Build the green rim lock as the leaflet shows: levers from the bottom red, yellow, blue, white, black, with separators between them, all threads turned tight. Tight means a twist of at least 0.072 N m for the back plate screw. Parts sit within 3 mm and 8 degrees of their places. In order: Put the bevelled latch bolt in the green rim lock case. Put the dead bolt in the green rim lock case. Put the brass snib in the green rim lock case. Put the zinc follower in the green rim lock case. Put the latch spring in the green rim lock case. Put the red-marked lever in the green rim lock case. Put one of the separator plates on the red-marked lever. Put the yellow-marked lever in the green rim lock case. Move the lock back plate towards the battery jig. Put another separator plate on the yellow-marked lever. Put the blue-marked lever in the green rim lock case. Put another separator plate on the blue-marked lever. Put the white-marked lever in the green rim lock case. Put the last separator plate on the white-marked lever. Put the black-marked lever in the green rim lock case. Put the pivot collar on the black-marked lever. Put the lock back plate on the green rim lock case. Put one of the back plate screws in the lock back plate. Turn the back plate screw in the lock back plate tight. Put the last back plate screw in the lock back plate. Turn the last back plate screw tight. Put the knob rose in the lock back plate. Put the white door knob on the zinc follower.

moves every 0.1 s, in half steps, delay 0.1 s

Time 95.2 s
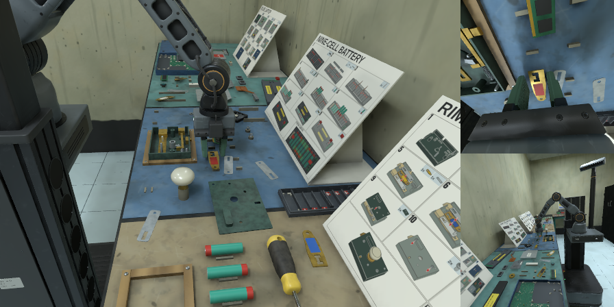C531 R496603422500600500598500517034e439491423

R500518500
hold
hold
R499506498
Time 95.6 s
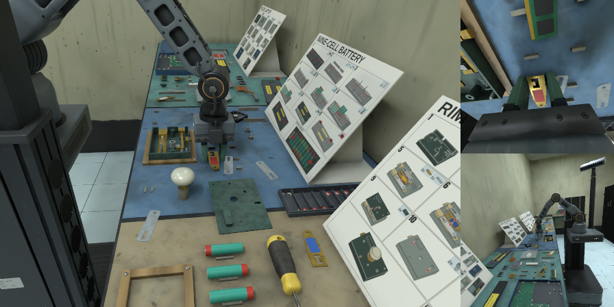C531 R496606422500600500598500517034e440493423

hold
R499504498
R499498498
R499490498
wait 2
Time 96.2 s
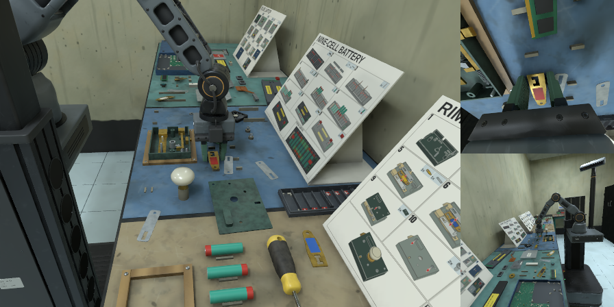C531 R496605422500600500598500517034e440493423

hold
R499498503500500500466
hold
R500500500
hold
